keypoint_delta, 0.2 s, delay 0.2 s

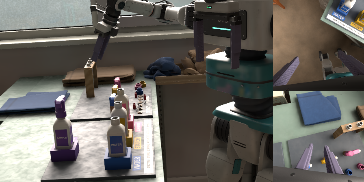R -194 377 1907, -40 90 18, 40 0 91, 36. L 209 277 1241, 0 100 0, -57 0 82, 128. Base. Camera 610, -2 27 96, 100 6 0

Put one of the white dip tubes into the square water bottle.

R471496596487492507488492506 L500500500 B500500500
